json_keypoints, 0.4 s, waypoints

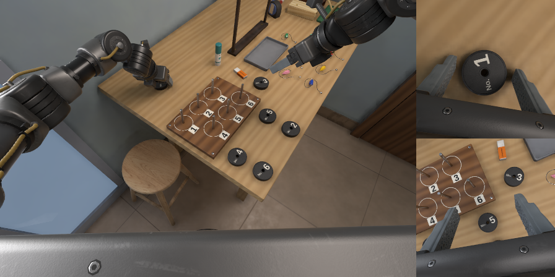R 597 -226 215, 43 36 -83, 64 -77 0, 78. L 734 172 19, 49 -9 -87, -18 -98 0, 78. Camera 118 -2 605, 51 -1 -86, -2 -100 0
{"right": {"points": [545.6, -269.5, 314.9, 565.8, -189.1, 215.4, 628.4, -263.9, 215.4]}, "left": {"points": [674.6, 182.7, 122.7, 725.1, 124.0, 18.8, 742.3, 220.4, 18.8]}}

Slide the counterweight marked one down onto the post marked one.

{"right": {"points": [545.5, -269.3, 315.0, 565.6, -188.9, 215.5, 628.3, -263.6, 215.6]}, "left": {"points": [674.5, 182.8, 122.1, 727.7, 138.9, 18.2, 739.6, 205.8, 18.3]}}
